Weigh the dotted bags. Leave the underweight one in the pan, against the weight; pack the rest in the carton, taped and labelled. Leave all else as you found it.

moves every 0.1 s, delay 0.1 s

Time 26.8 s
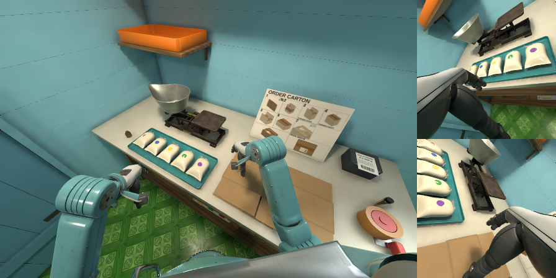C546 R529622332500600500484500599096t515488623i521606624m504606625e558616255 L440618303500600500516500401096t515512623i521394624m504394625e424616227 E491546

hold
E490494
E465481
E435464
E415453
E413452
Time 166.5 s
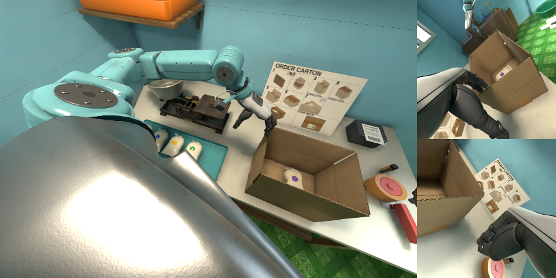C556 R638602266500600500496500600000t513539623i522548625m504550625e607568181 L535596323500600501403500525092t515506625i521400625m504399626e443557348 E549556

hold
hold
L501500499500502500500
L502501498501504499500e503506499
L503501496501505498500e504512497
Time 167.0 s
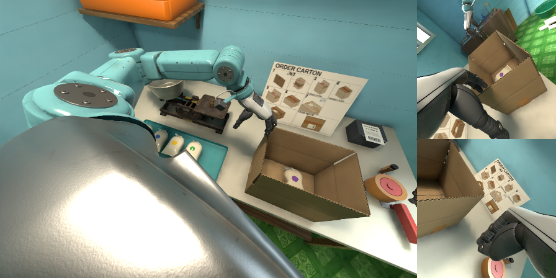C556 R638602266500600500496500600000t513539623i522548625m504550625e608568181 L535596322500600501404500527092t515506625i521400625m504399626e443557349 E549556

L504502495501506498500e503516496
L504502495501507497500e504519494
Ri500503500 L504503496501508496500e503524492
L503504497501508496500e503527489
L501506499501508496500e501530486
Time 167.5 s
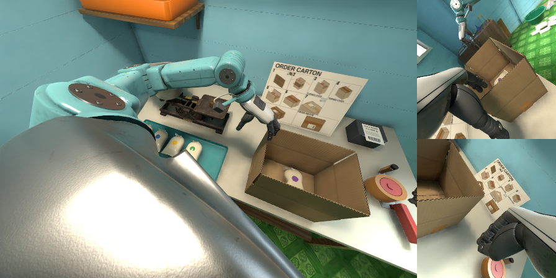C556 R638602266500600500496500600000t513539623i521548625m504550625e608568181 L537597320506600502408505539092t515506625i521400625m504399626e445567346 E549556

L498508501501507495500e498532482
L495510504501506495500e495534478
L491512507501504495500e492534474
L486516510500502496500e489533470
L479521513500501497500e485531467
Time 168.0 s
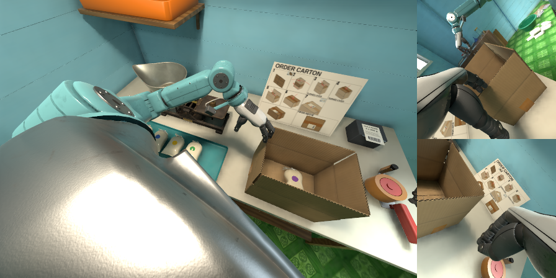C556 R638602266500600500496500600000t513539623i521548625m504550625e607568181 L535603322516599502414513549092t515506625i521400625m504399626e443584335 E549556

L473524515e482528464
L467527515501498500500e481524461
Ri501503500 L461530514500497502500e478520460
L455531512500496503500e477515460
L451531510501496505500e477510461
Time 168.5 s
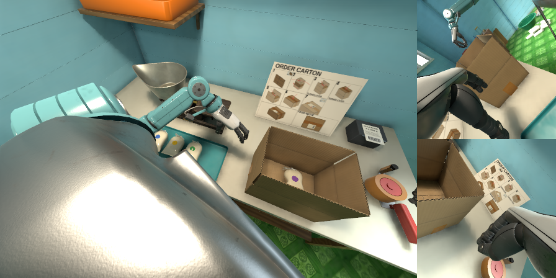C556 R639602266500600500496500600000t513539623i521548625m504550625e608568181 L520615329518598502413515548092t515506625i521400625m504399626e433598315 E549556

L448529508501496506500e478506463
L449526505500496506500e479502466
L452522501500496506500e482499469
L456518499500497507500e484498473
L463514498500498506500e487497479
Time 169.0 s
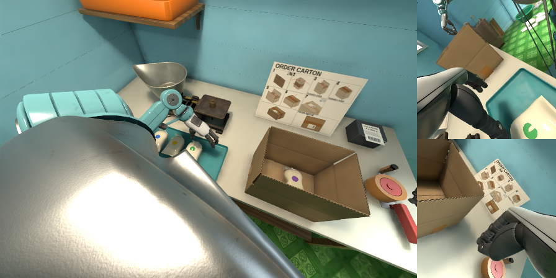C556 R639602266500600500496500600000t513539623i522548625m504550625e608568181 L490631333508600503409506540092t515506625i521400625m504399626e421601294 E549556

L471510498500498505500e490497484
L480506498e493497490
L491503499e497499495
L498501500500500501500
hold
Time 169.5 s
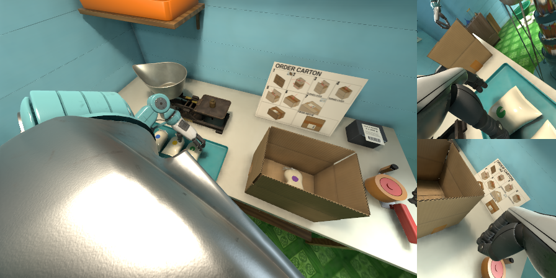C556 R638602266500600500496500600000t513539623i522548625m504550625e608568181 L478635332502600503408501538092t515506625i521400625m504399626e416600286 E549556

hold
L501517500
L502534499t500499499i500504500m500502499
Ri500502500 L502537499t500497499m500504499
L502533499t500499500i500501500m500499500
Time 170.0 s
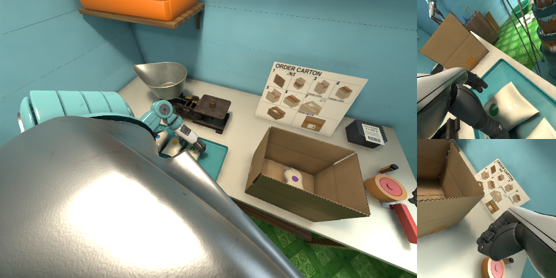C556 R638602266500600500496500600000t513539623i522548625m504550625e608568181 L478645332501600503408500538089t515505625i521402625m504401625e417601285 E549556

L501528499t500495501i500504501m500502501
L500523500t500496500i500503500m500504500
L498514501t500497500i500502500m500501500
L497505501t500494501i500504501m500502500
L498500501t500501500i500499500
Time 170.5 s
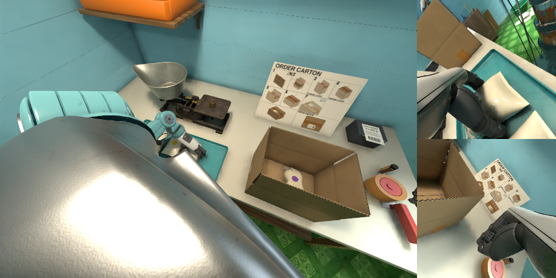C556 R638602266500600500496500600000t513539623i521548625m504550625e608568181 L478657332502600503408500538081t515500625i521406626m504404625e420603283 E549556

Lt500496500i500503500m500503500
Lt500490500i500507500m500504500
Ri501503500 Lt500485500i499511500m500505499
Lt501486500i499511501m500506500
Lt501487499i500510500m500506500
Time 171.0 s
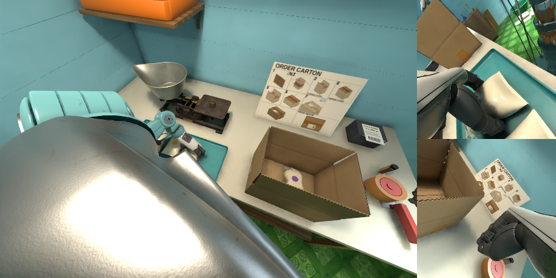C556 R638602266500600500496500600000t513539623i522548625m504550625e608568181 L478657332501600503408500538069t515493625i521410626m504408625e419602283 E549556

Lt501488499i500510500m500506500
Lt500488499i500510499m500506500
Lt500487498i500512499m500507499
Lt500487498i500512499m500508499
Lt501486498i500512499m500508499
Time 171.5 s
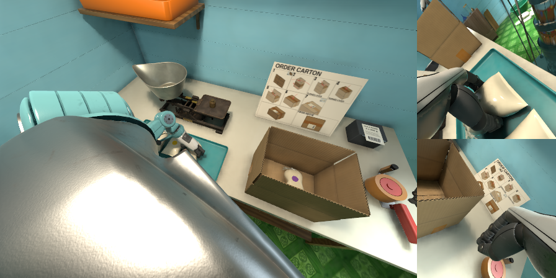C556 R638602266500600500496500600000t513539623i522548625m504550625e608568181 L478657332501600503408500538054t515485625i521418625m504415625e419602283 E549556

L500496500t501486498i500512499m500508500e502501498
L500479500t501486498m500508500e498499499
L500461501500499500500t501485498i499511499
L498451505500496500500m500507499
L497450510500491499500t501485497i500511498
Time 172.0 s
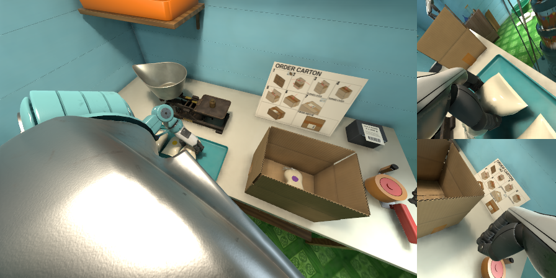C556 R638602266500600500496500600000t513539623i522548625m504550625e608568181 L478645332502600503407500537045t516482624i521423625m504421625e418602284 E549556

L494451520501481498500t500485497i500511498m500507498
Ri500502500 L490452530501472497500e503501503
L489453534501468497500t500486498m500506499e506503506
L489454535501467497500e506502512
L489454536502467496500i500510499
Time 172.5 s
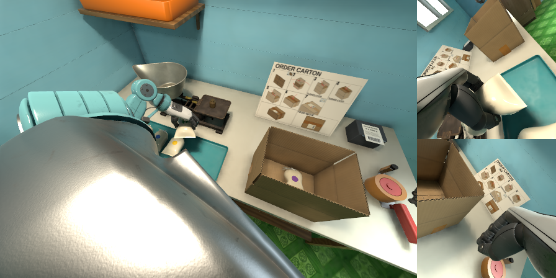C556 R639602266500600500496500600000t513539623i522548625m504550625e608568181 L473619346503600506400504493040t515480624i521425625m504424625e417601287 E549556

L489454537502466496500t501486497i500511498m500506499
L489453536501466497500
L488454536501467497500t501485497
L486459540502467497500
L483466544502468497500m500505499
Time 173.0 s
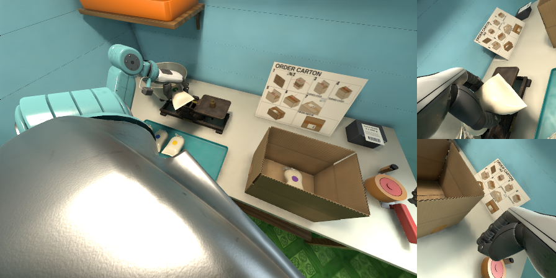C556 R638602266500600500496500600000t513539623i522548625m504550625e607568181 L467594367505599511424511436038t515478624i521427625m504425625e420598301 E549556

L479476548502470497500e506488530
L476486552502473497500
L474493553501475498500
L473498553501477498500
Ri501503500 L473502552502478498500
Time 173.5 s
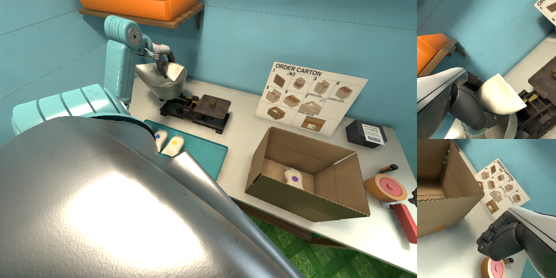C556 R638602266500600500496500600000t513539623i522548625m504550625e608568181 L454584394503599515467515407037t515478624i521427625m505426625e422591317 E549556

L475509549502479499500
L482525536501484500500
L489541521501491500500
L496550509501496500500
L499552502
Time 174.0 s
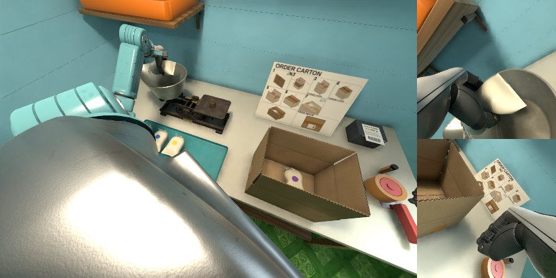C556 R638602266500600500496500600000t513539623i522548625m504550625e608568181 L445594413501599517495517402037t515478624i521427625m505426625e425588322 E549556

L501547499
L500539499m500505499
L500532499i499510498
L500528499i499510499m500504499
L501517499t501493499i500505500m499500500
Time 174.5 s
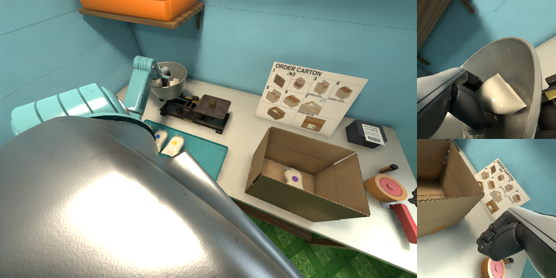C556 R638602266500600500496500600000t513539623i522548625m504550625e608568181 L444619414501599517496517402036t515478624i521427625m505427625e428596315 E549556

Lt500504501i500495501m500493501
L500501500t500513501i500489500m500489500
Ri500502500 Lt500512501i500490500m500491500
Lt500509499i500493499m500494499
Li500497499
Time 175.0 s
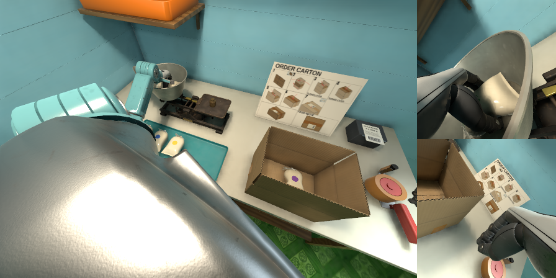C556 R638602266500600500496500600000t513539623i522548625m504550625e608568181 L444622414501599517496517402061t515490625i521415626m504415625e429597313 E549556

Lt500502500
L500498500t500503500i500499500m500498500
L500489500
L500478500t500501500
L500473500t500499500m500501500
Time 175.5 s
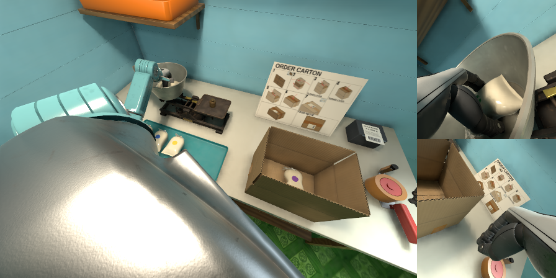C556 R638602266500600500496500600000t513539623i522547625m504550625e608568181 L444618414501599517496517402069t515495624i521412625m504411625e429597314 E549556

L500475499
Ri500503500 L500485500i500501500
L500495500m500501500
hold
hold
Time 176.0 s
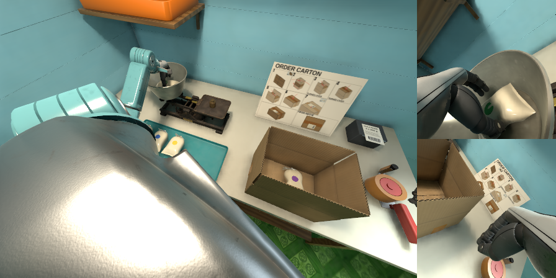C556 R638602266500600500496500600000t513539623i521548625m504550625e608568181 L444610414501599517496517402067t515494624i521412625m504412625e427594317 E549556

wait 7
Ri501503500
hold
hold
hold
L500512500
L500523500
L500528500
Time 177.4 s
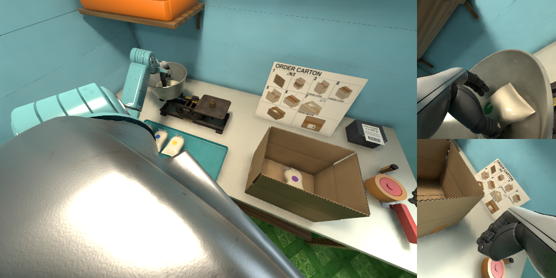C556 R638602266500600500496500600000t513539623i522548625m504550625e608568181 L444612414501599517496517402067t515494624i521413625m504412625e428595316 E549556

L500526500
L500519499
hold
Li500502501
Lt500497500i500505500m500503500
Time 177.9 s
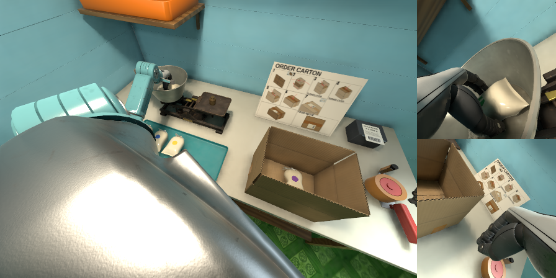C556 R638602266500600500496500600000t513539623i522548625m504550625e607568181 L444621414501598518496518402068t515494624i521411625m504412625e429598313 E549556

Lt500491500i500511500m500508500
Lt500488500i500513500m500512500
Lt500488500i500513500m500512500
Lt500489500i500499500m500511500
Lt500495500i500503500m500501500
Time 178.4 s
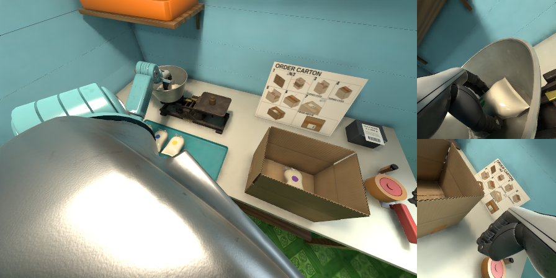C556 R638602266500600500496500600000t513539623i522548625m504550625e607568181 L444621414501598518496518402052t515487624i521419625m504420625e429598313 E549556

Lt501489499i500508500m500503499
Ri500502500 Lt501484497i500514499m500506498
hold
Lt501485497i500513498m500507498
Lt501486497m500507499
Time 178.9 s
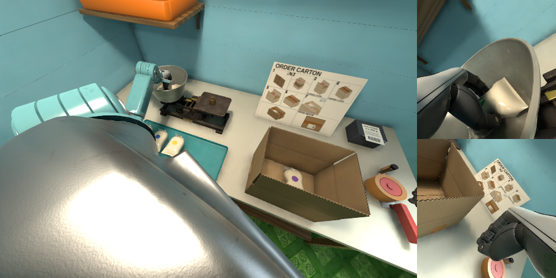C556 R638602266500600500496500600000t513539623i522548625m504550625e607568181 L444622414501598518496518402044t515481624i521422625m504422625e429598313 E549556

hold
Lt501486498i500511499
Lm500506499
L500497500m500507499
Ri501503500 L500479500t501486497i499511498
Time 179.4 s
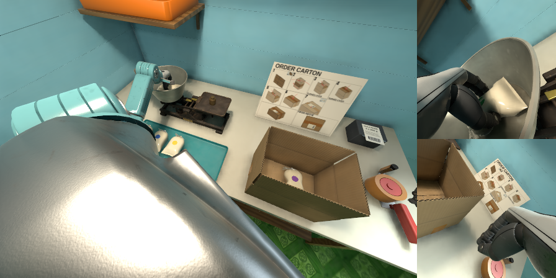C556 R638602266500600500496500600000t513539623i521548625m504550625e607568181 L444622414501598517496517402040t515479624i521425625m504424625e429598313 E549556

L500457500t501485497m500507499
L500445501i499511498m500507499
L501443500
L502444497500502500500t501484497
L505448490500505501500m500506498
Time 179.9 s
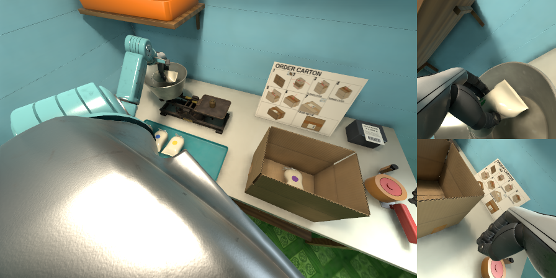C556 R638602266500600500496500600000t513539623i522548625m504550625e608568181 L445601414501598517496517402038t515479624i521427625m504427626e427591320 E549556

L514464473500511501500i500510498
L522481456499518502500
L526494447498523502500t502486497i500509499
L528500445498524502500m500505499
L528505445498525502500t501487498i500508499
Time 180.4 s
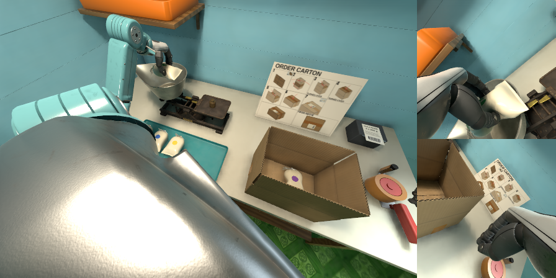C556 R639602266500600500496500600000t513539623i522548625m504550625e608568181 L455585394503599516467516407036t515479624i521428625m504427625e423590319 E549556

L527509445498526503500
L524519448498530503500t501488498
L521531451498533503500t501488498i500507499
L516540456497535503500t501489498m500505499
Ri500502500 L513546460497535503500t501490498i500506499
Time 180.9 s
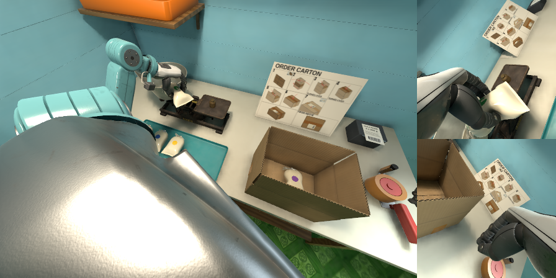C556 R638602266500600500496500600000t513539623i522548625m504550625e608568181 L467595365504599513422511438038t515480625i521427626m504427626e421598304 E549556

L512549462498536503500m500504499
L512548462498536503500t501490499
L512548462498535503500
L512548462498535503500t501488498m500505498
L512546464498533503500i500507499e498500492
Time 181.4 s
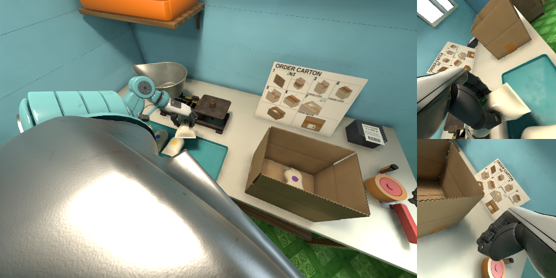C556 R638602266500600500496500600000t513539623i522548625m504550625e608568181 L474621344504600507400504500040t515482625i521427626m504427626e417600288 E549556

L510544468498530503500t501488498e501501496
L507540478499521502500m500505499
L503536489500511501500t501488498
L501532495
Ri500503500 L500529499
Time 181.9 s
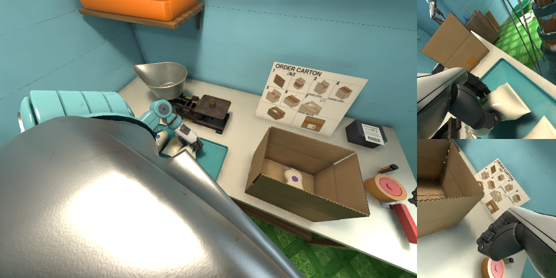C556 R639602266500600500496500600000t513539623i522548625m504550625e608568181 L478644332502600504408500538039t515481625i521427626m504426626e417601285 E549556

L500527500t501489498
L500526500
L500519499t501494499i500501500m500501499
L498512498499500501500t501504500i500492500m500493499
L498509498t502509500i500487500m500487500
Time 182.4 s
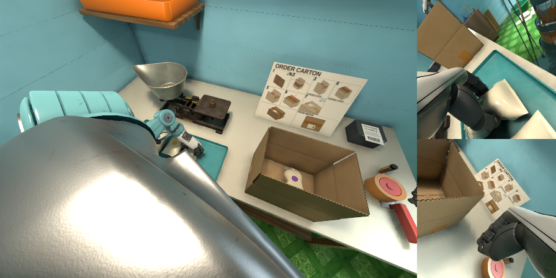C556 R639603266500600500496500600000t513539623i521548625m504550625e607568182 L478655333503600504408501538042t513483624i521427625m504426626e419602284 E549556

Lt502509500i500488500m500489500
Lt502507500i500491500m500492500
Ri501503500 L500500500t502504500i500497500m500498500
Lt501501500
Lt500499500i500502500
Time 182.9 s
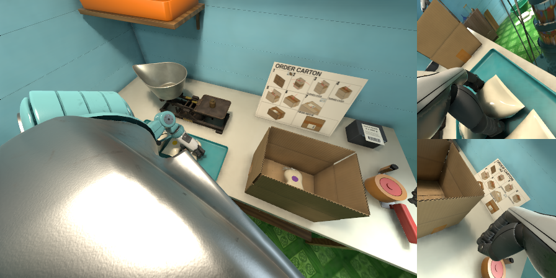C556 R638602266500600500496500600000t513539623i522548625m504550625e608568182 L478657332502600503408500538067t516494624i521412625m504413625e419603283 E549556

L500497501t499503500i500496500m500496500
L500487500t499509500i500491500m500490500
L500474500t500508500m500491500e496498501
L499460500e494496504
L493454503501500500500e490493507
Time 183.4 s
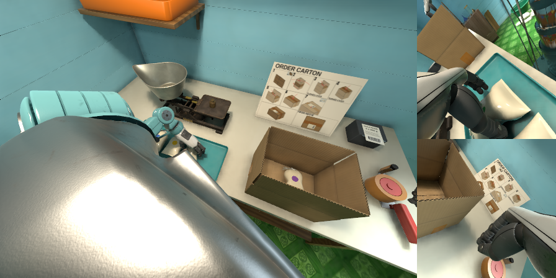C556 R639602266500600500496500600000t513539623i522548625m504550625e608568181 L478651332502600503408500538081t515501625i521405625m504405626e418602284 E549556

L474465510503500499500e484488503
L456480517504500498500e480485497
L447492521505500498500e481485495
L451498519505500498500e485488495
L472500511
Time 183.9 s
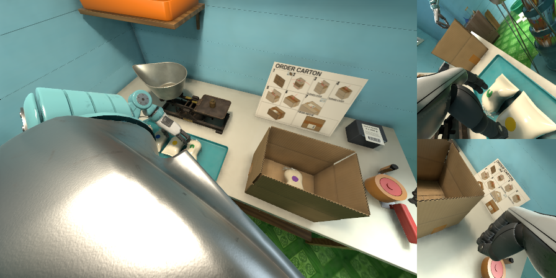C556 R639602266500600500496500600000t513539623i522548625m504550625e608568181 L459635340505599510407500538084t515503624i521404625m504404625e410596283 E549556

hold
hold
hold
L499518500
L499534500t500497500i500503500m500502500
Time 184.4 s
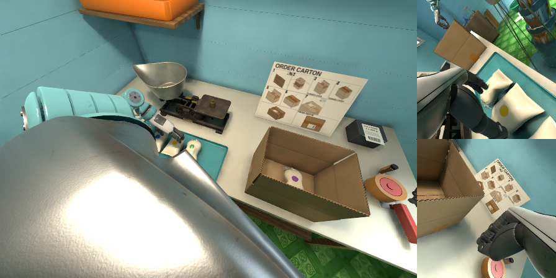C556 R638602266500600500496500600000t513539623i522548625m504550625e607568181 L454635342505599512408500538084t515503624i521404625m504404625e408594283 E549556

L500538500t500498500i500502500m500501500
Ri500502500 L501534500t500492501i500505501m500503500
L501528499t499500500i500501500m500500499
L500523499t500495500i500504500m500502500
L500514500t500501499i500500499m500502500
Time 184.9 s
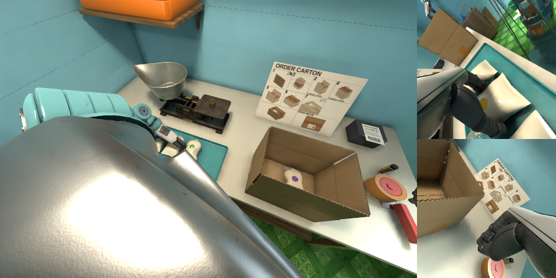C556 R638602266500600500496500600000t513539623i521548625m504550625e608568181 L454654341505599512408500538077t515498625i521408626m504406625e412597282 E549556

Lt500498500i500501500
Lt500502500i500499500
Lt500497500i500504500m500503500
Ri501503500 Lt500492500i500510500m500508500
Lt500489500i500512500m500512500
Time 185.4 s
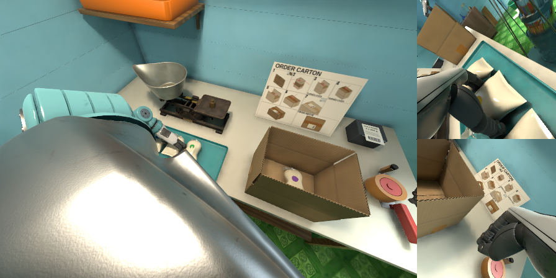C556 R638602266500600500496500600000t513539623i521548625m504550625e608568181 L455656341505599512408500538074t515497625i521408625m504408625e413598282 E549556

Lt500489500i500513500m500512500
Lt500499500i500512500m500512500
Lt500502500i500508500m500512500
Lt500497500i500501500m500501500
Lt500486500i500504500m500501499
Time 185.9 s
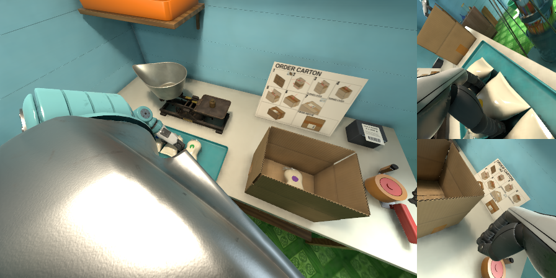C556 R638602266500600500496500600000t513539623i522548625m504550625e607568181 L454656341505599512408500538060t515497624i521421626m504422626e413598282 E549556

Lt501479499i500508499m500502498
Lt501480499i500510499
L500500500t501482498i500510498m500506499
Lt500483498i500510498m500507499
Li500510499m500508499
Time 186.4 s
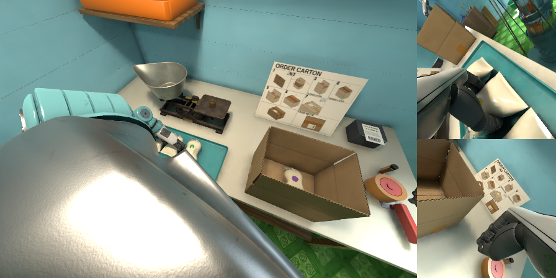C556 R638602266500600500496500600000t513539623i522548625m504550625e608568181 L454657341505599512408500538048t516486624i521424625m504421625e413598282 E549556

Lt501485498i500510499m500508499
Lt501485498
L500496500t501484498i500510499m500507499
L500479500m500507499
Ri500502500 L500459501500499500500t501484497i499510498m500507499e492493499
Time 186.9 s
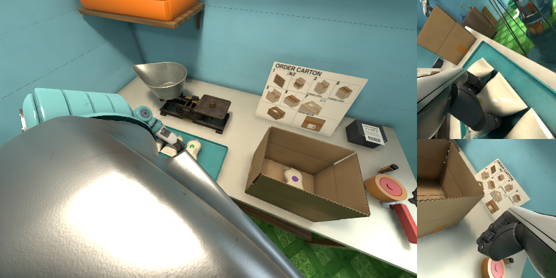C556 R638602266500600500496500600000t513539623i522548625m504550625e608568181 L454656341505599512408500538043t515483624i521427625m504424625e412598282 E549556

L500447503500494499500t501484497i499510498m500508499e492493499
L499445507500487498500t501484497e493494499
L498446514499477497500t501484497i500510498e497498498
L498447521499468496500i500510498m500507498
L498447524500464495500
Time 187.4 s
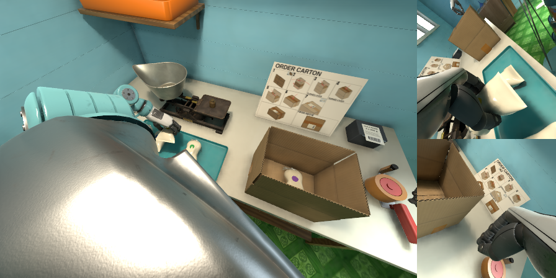C556 R638602266500600500496500600000t513539623i522548625m504550625e608568181 L454630345505599513402502519039t516481624i521429625m504426626e409595281 E549556

L497446524500462495500m500507498
L497446524500461494500
L497447525500461494500e504501519
L497449530500461495500t501486498e503498530
Ri500503500 L496454536499462495500
